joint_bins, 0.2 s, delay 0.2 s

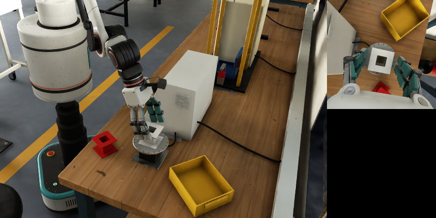R joints 79 51 144 12 73 -35, 218 -699 981, 24 -24 -94, -71 -70 0, 86. Torso joints 261. Camera -48 -1413 1619, 32 74 -60, 93 -37 4

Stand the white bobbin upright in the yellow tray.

128 128 128 128 128 128 134 128
